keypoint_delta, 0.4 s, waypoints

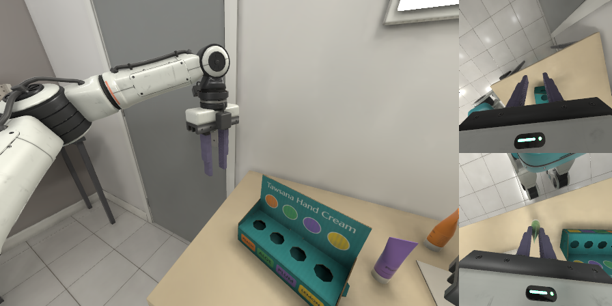R 236 289 34, 0 100 0, -59 0 81, 18. L -38 239 402, -1 100 1, 72 0 69, 40. Base. Camera 1272, 0 44 90, 100 0 0

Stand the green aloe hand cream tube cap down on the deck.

R466426569485499498515499502 L499500500 B500500500
